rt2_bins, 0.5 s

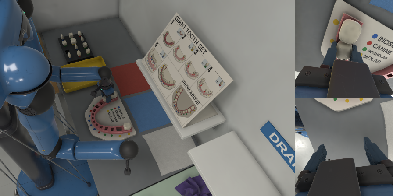R 339 -263 139, 2 36 -93, 100 -5 0, 94. L 376 122 49, 1 0 -100, 29 -96 0, 35. Base. Camera 163 -695 1252, 30 50 -81, 92 -38 10

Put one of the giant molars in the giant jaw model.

0 128 128 128 128 128 128 0 128 128 132 128 128 128 255 128 128 128
